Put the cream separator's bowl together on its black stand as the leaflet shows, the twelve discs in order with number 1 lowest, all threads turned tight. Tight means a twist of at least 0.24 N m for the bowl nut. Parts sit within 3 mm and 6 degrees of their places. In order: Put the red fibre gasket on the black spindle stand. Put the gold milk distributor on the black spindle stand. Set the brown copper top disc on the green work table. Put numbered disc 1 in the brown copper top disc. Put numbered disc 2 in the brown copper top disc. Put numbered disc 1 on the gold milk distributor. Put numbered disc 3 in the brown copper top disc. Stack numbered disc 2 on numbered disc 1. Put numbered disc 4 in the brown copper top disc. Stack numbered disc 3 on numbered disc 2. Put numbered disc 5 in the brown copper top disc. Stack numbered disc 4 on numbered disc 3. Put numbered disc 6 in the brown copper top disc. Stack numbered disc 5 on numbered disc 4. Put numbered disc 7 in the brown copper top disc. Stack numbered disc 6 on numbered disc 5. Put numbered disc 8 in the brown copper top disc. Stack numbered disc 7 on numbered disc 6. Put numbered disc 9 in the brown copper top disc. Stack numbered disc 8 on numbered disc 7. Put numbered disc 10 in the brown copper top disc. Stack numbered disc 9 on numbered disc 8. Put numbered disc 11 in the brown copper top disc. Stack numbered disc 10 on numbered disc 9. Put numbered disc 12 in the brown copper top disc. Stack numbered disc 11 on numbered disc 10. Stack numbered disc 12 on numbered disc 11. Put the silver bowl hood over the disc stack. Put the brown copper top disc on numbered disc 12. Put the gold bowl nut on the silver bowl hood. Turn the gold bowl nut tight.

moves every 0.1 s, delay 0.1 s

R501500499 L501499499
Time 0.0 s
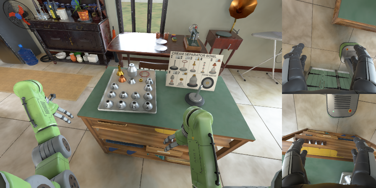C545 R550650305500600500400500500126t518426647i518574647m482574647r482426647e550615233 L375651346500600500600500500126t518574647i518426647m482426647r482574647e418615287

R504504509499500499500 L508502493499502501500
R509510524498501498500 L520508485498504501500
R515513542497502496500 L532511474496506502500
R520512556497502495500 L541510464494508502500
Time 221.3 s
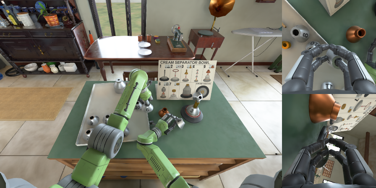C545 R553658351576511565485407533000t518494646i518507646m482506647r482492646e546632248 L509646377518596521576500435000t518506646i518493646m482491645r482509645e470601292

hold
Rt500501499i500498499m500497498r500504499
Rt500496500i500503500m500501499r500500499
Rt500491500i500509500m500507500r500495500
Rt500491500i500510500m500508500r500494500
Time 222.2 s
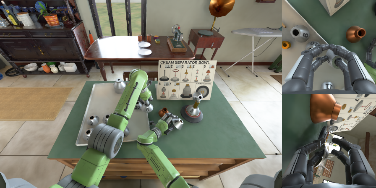C545 R553658351575511565485407533017t518483647i518516647m482514646r482485647e546632248 L509646377518596521576500435000t518506646i518493646m482491645r482509645e470601292

Rt500505498i500491497m500491497r500509497
Rt500506497i500489496m500490496r500511496
R497499498t500499501i500502501m500504501r500497501
R492499495t500498502i500505502r500493502
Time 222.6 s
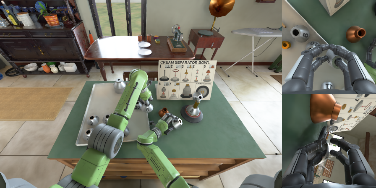C545 R553658351576511565485407533003t518489644i518508644m482507644r482492644e546632248 L509646377518596521576500435000t518506646i518493646m482491645r482509645e470601292

R487499492m500508503r500492502
R484498490m500503501r500497501
R482496489
R480495488
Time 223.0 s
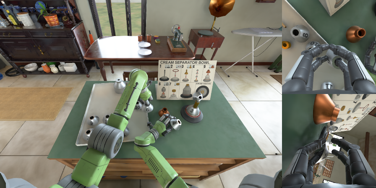C545 R546657348575511565485407533012t518486647i518514646m482515647r482485647e545633248 L509646377518596521576500435000t518506646i518493646m482491645r482509645e470601292

R479493488
R480493488
R485493491500500500500
R493496495
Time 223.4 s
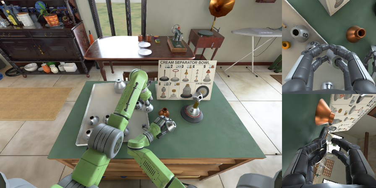C545 R539655344575511565485407533012t518486647i518514646m482515647r482485647e544632248 L509646377518596521576500435000t518506646i518493646m482491645r482509645e470601292

hold
hold
hold
hold
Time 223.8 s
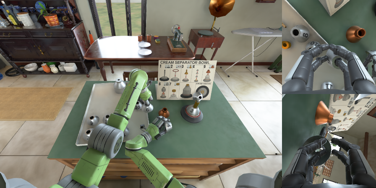C545 R538655343575511565485407533012t518486647i518514646m482515647r482485647e543632248 L509646377518596521576500435000t518506646i518493646m482491645r482509645e470601292

hold
hold
hold
hold
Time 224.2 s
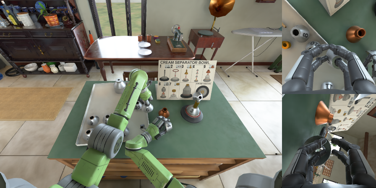C545 R538655343575511565485407533012t518486647i518514646m482515647r482485647e543632248 L509646377518596521576500435000t518506646i518493646m482491645r482509645e470601292

hold
hold
hold
hold
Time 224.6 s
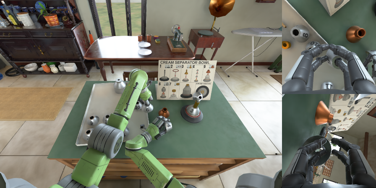C545 R538655343575511565485407533012t518486647i518514646m482515647r482485647e543632248 L509646377518596521576500435000t518506646i518493646m482491645r482509645e470601292

hold
hold
hold
hold
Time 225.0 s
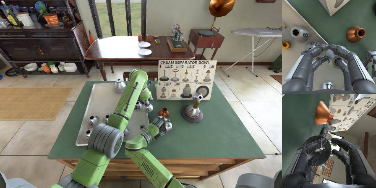C545 R538655343575511565485407533012t518486647i518514646m482515647r482485647e543632248 L509646377518596521576500435000t518506646i518493646m482491645r482509645e470601292

hold
hold
hold
hold
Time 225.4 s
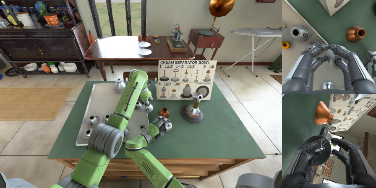C545 R538655343575511565485407533012t518486647i518514646m482515647r482485647e543632248 L509646377518596521576500435000t518506646i518493646m482491645r482509645e470601292

hold
hold
hold
hold
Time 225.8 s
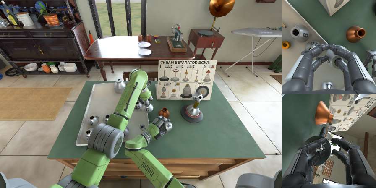C545 R538655343575511565485407533012t518486647i518514646m482515647r482485647e543632248 L509646377518596521576500435000t518506646i518493646m482491645r482509645e470601292

hold
hold
hold
Rt500501500r500502500
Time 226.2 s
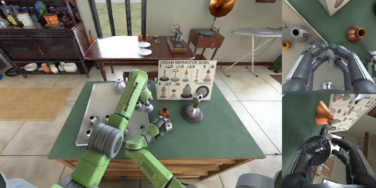C545 R538655343575511565485407533012t518486647i518514646m482515647r482485647e543632248 L509646377518596521576500435000t518506646i518493646m482491645r482509645e470601292

Rt500506500i500496500m500495500r500506500
hold
Rt500506500i500495500m500495500r500507499
Rt500506500i500495500m500495500r500507499
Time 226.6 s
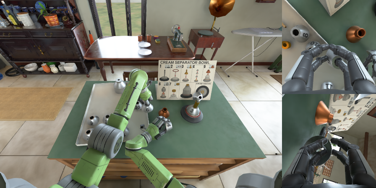C545 R538655343575511565485407533004t518491647i518511646m482511647r482489647e543632248 L509646377518596521576500435000t518506646i518493646m482491645r482509645e470601292

Rt500504500i500495500m500495500
Ri500495500m500495500r500501500
Rt500504498i500494497m500493497r500507497
Rt500510494i500487492m500485491r500516491
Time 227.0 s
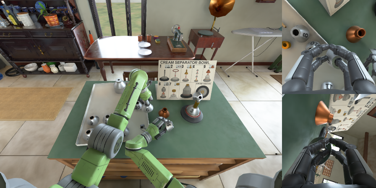C545 R538655343575511565485407533000t518496647i518505646m482507647r482492647e543632248 L509646377518596521576500435000t518506646i518493646m482491645r482509645e470601292

Rt500516491i500479487m500477486r500525486
Rr500524486
Rr500523487
hold
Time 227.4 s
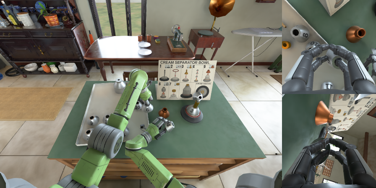C545 R538655343575511565485407533000t518497646i518506645m482506646r482494646e543632248 L509646377518596521576500435000t518506646i518493646m482491645r482509645e470601292

hold
hold
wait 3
R500490499 L494500495500498500500
R500479499 L487502491500494500500
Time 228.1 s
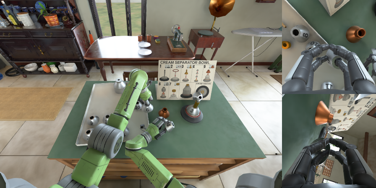C545 R538654343575511565485407533000t518496646i518506646m482506646r482494646e543632248 L508646376518596522577500436000t518506646i518493646m482491645r482509645e469601291

R502471500 L478504485500490500500
R504470501500499498500 L473505481500487500500
R505476501499496492500 L472505481500486500500
R506485501498492486500 L476506484499488500500
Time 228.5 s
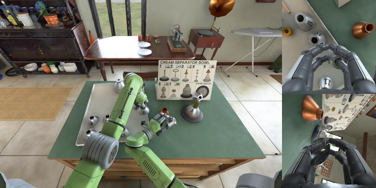C545 R540643344574508567481408533000t518496646i518506646m482506646r482494646e546630246 L498648370514596525586500449000t518506646i518493646m482491645r482509645e465605283

R507491501498490484500 L484510490499492500500
R508491502498490483500 L490515494
R509490502498491483500 L496517497500498501500
R510490502498491483500 L499515498
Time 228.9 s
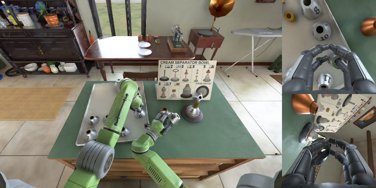C545 R542638345565495576456416532000t518496646i518506646m482506646r482494646e551629240 L493654367512596525590500456000t518506646i518493646m482491645r482509645e462608279

R509490502498490484500 L500509498500500500500
R509489502498490484500
R510489502498490483500 L500499499
R510489502498490483500
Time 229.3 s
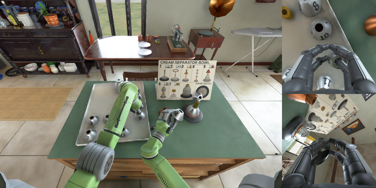C545 R546634347551484584434430527000t518496646i518506646m482506646r482494646e556627232 L493657367512596525590500456000t518506646i518493646m482491645r482509645e462609279

R510490502498490483500
R509490502498490484500
R508492502498492487500
R506493501499494490500
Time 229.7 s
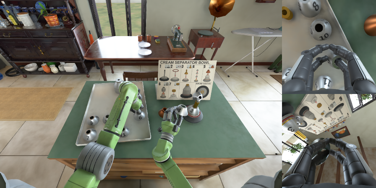C545 R549630349536478591417447520000t518496646i518506646m482506646r482494646e557624224 L493657367512596525590500456000t518506646i518493646m482491645r482509645e462609279

hold
R500498499500499498500
hold
hold
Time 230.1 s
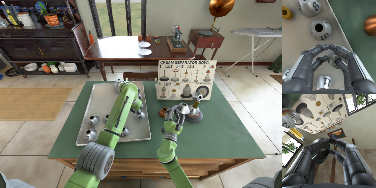C545 R550629349532477592414452518000t518496646i518506646m482506646r482494646e557624222 L493657367512596525590500456000t518506646i518493646m482491645r482509645e462609279

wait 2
L499500499t500499500i500502499m500501500r500499500
L500501499t500506501i500495500m500495501r500505501
L500501499t500514500i500487500m500488501r500512501
L500501499t500515500i500485501m500486501r500513501
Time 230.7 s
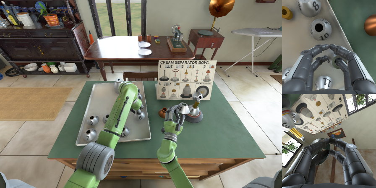C545 R550629349532477592414452518000t518496646i518506646m482506646r482494646e557624222 L493657367512596525590500456007t518513647i518489646m482487646r482513646e462610279

Lr500512501
Lr500507500
Lr500502500
L500498498
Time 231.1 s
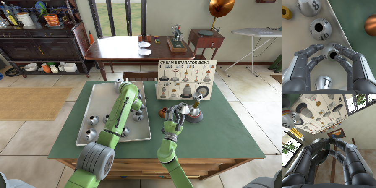C545 R550629349532477592414452518000t518496646i518506646m482506646r482494646e557624222 L493657367512596525590500456028t518523646i518478647m482477646r482524647e462610279

L503491495i500499500
L506484492r500499500
L506479492
L504479493
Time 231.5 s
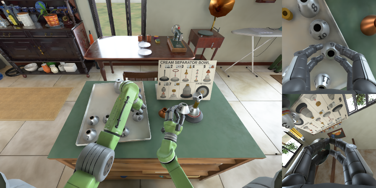C545 R550629349532476592414452518000t518496646i518506646m482506646r482494646e557624222 L495652365512596525590500456029t518523646i518477647m482477646r482523647e463608278

L502486496
hold
hold
L499499499
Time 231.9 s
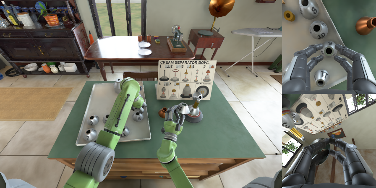C545 R550629349532477592414452518000t518496646i518506646m482506646r482494646e557624222 L495649364512596525590500456029t518523646i518477647m482477646r482523647e463606278

L499497499
L500489499
L503479498
L510466496
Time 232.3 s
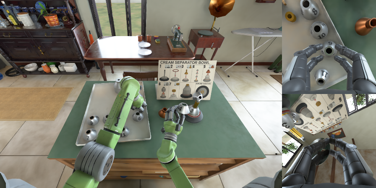C545 R550629349532477592414452518000t518496646i518506646m482506646r482494646e557624222 L496645364512596525590500456029t518523646i518477647m482477646r482523647e463604278

L517458495499501500500
L521463495497505497500
L523474495494511494500
L527480494493514492500
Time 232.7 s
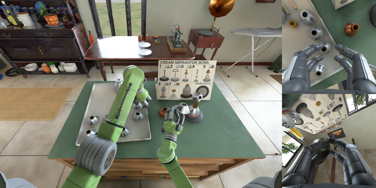C545 R550629349532476592414452518000t518496646i518506646m482506646r482494646e557624222 L504631362518596520586495450029t518523646i518477647m482477646r482523647e466595282

L533480493493515492500
L539481492493516492500
L542480491492516491500
L543480490492515491500
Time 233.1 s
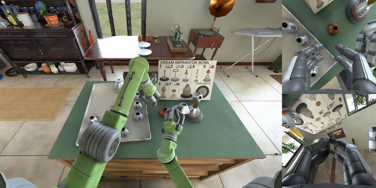C545 R550629349532477592414452518000t518496646i518506646m482506646r482494646e557624222 L522622358533595502570478432029t518523646i518477647m482477646r482523647e471587289

L543480490493515491500
L542481491493515491500
L541482492493515491500
L538485493494513492500
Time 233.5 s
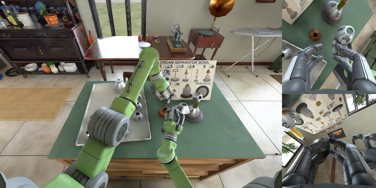C545 R550629349532477592414452518000t518496646i518506646m482506646r482494646e557624222 L540614355542590484551463422029t518523646i518477647m482477646r482523647e478577296

L537490495495512493500
L538495498495510494500
L540498500496508494500
L532503499498506495500
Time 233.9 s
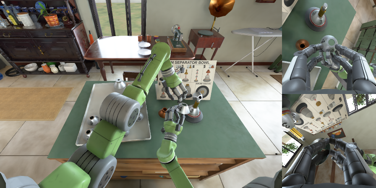C545 R550629349532477592414452518000t518496646i518506646m482506646r482494646e557624222 L554612354545585473538455419029t518523646i518477647m482477646r482523647e487570305

L521507498499504497500
L509506498
hold
hold
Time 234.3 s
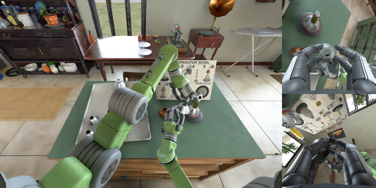C545 R550629349532477592414452518000t518496646i518506646m482506646r482494646e557624222 L560614353546584470534453419029t518523646i518477647m482477646r482523647e490570306

hold
hold
hold
L499502502
L499505504
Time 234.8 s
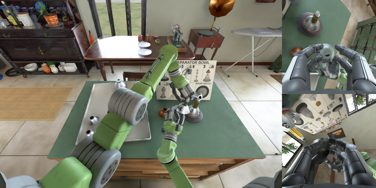C545 R550629349532477592414452518000t518496646i518506646m482506646r482494646e557624222 L560615353546584470534453419029t518523646i518477647m482477646r482523647e490570307

L499506505
L499506505500500500500
L499503503
hold
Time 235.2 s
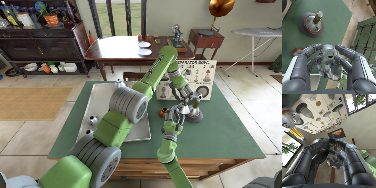C545 R550629349532477592414452518000t518496646i518506646m482506646r482494646e557624222 L560617356546584470534452419029t518523646i518477647m482477646r482523647e491570309

hold
hold
L500506501500500500500t500496500i500505500m500505500r500495500
L501513504
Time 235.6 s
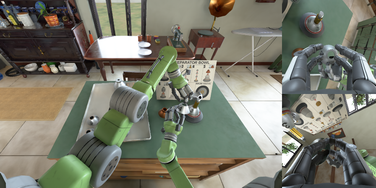C545 R550629349532477592414452518000t518496646i518506646m482506646r482494646e557624222 L560617356546584470534453419029t518522646i518477647m482477646r482523647e491570309

L501518506499500501500t500496500i500505500m500505500r500495500
L501518506t500496500i500505500m500505500r500495500
L500512503t500496500i500505500m500505500r500495500
Lt500496500i500505500m500505500r500499500
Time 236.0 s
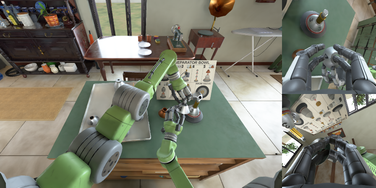C545 R550629349532477592414452518000t518496646i518506646m482506646r482494646e557624222 L561625358545584469534452419017t518517646i518483647m482483647r482518647e493572312

Lt500496501i500506500m500505500
Lt500496500i500506500m500505500
Lt500495500i500506500m500505500r500500499
L499499499t500495500i500506500m500500499
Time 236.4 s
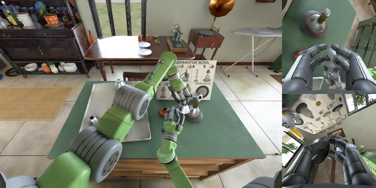C545 R550629349532477592414452518000t518496646i518506646m482506645r482494646e557624222 L561625359545584469534452419004t518511647i518491647m482488647r482519647e493572312

Lt500495500i500505499m500499499
Lt500495500i500504500e499522500
Lt500498499i500505498m500506499r500495499e499523500
Lt500498498i500506497m500507498r500494498e499522500
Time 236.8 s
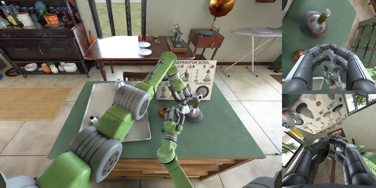C545 R550629349532477592414452518000t518496646i518506646m482506645r482494646e557624222 L561625359545584469534452419000t518507647i518493647m482487646r482519647e493572312

Le499522500
Le499522500
Li500504498e499522500
Le499522500
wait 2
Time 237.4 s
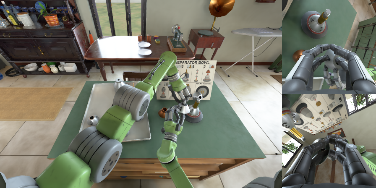C545 R550629349532477592414452518000t519496646i518506646m482506646r482494646e557624222 L561625359545584470534452419000t518508646i518495646m482489646r482518646e493572312

Rt500512493i500483491m500483491r500517491
Rt500504498i500494497m500494497r500506497
Rt500499500i500501500m500501500r500499500
Rt500499500i500501500m500501500r500499500
Rt500499500i500501500m500501500r500498500 Lr500496499
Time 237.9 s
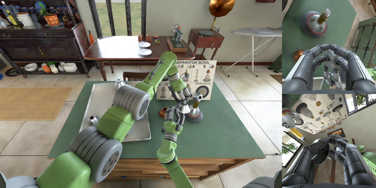C545 R550629349532477592414452518000t519494647i518508646m482508646r482493646e557624222 L561625359545584470534452419000t518508646i518495646m482490646r482517646e493572312

Rt500498500i500502500m500501500r500498500 Lt500498499
Rt500493500i500505500m500505500r500495500 Lm500504499
Rt500488500i500508500m500510500r500492500 Li500503498
Rt500488499m500508500
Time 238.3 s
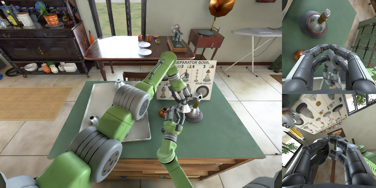C545 R550629349532477592414452518006t519490647i518511646m482511646r482489646e557624222 L561625359545584469534452419000t518508646i518495646m482491646r482516646e493572312

Rt500495500m500504501
Rm500501500
Rt500502500r500499500
Rt500501500
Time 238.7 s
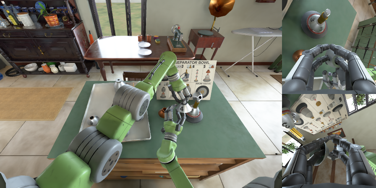C545 R550629349532477592414452518019t519482646i518517646m482517647r482484646e557624222 L561625359545584469534452419000t518508646i518495646m482492646r482516646e493572312

Rt500501500
hold
Li500504499
Lt500497499
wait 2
R497506497
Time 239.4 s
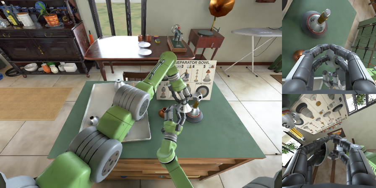C545 R550629349532477592414452518018t519483646i518517646m482517646r482484646e557624222 L561625359545584469534452419000t518508646i518495646m482492646r482516646e493572312

R496513494 Lt500498499i500504498
R494517493
R495517492
R498516489
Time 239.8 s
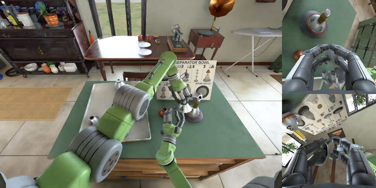C545 R549634347532476592414452518018t519483646i518517646m482517646r482484646e558626222 L561625359545584469534452419000t518508646i518495646m482492646r482516646e493572312

R502513487
R508507484
R511502484
R508499489
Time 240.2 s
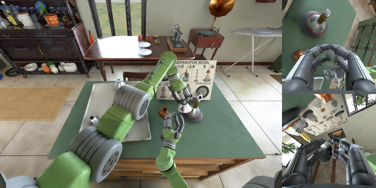C545 R551639342532477592414452518018t519483646i518517646m482517646r482484646e560625217 L561625359545584469534452419000t518508646i518495646m482492645r482516646e493572312

R503499495
hold
hold
hold
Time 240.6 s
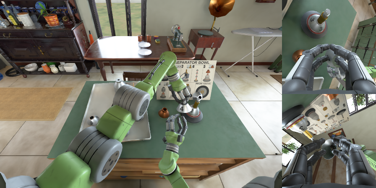C545 R552639340532477592414452518018t519483646i518517646m482517646r482484646e560625216 L561625359545584469534452419000t518508646i518495646m482492646r482516646e493572312

hold
hold
L493502502502498501500t500498499
L487507508504495503500
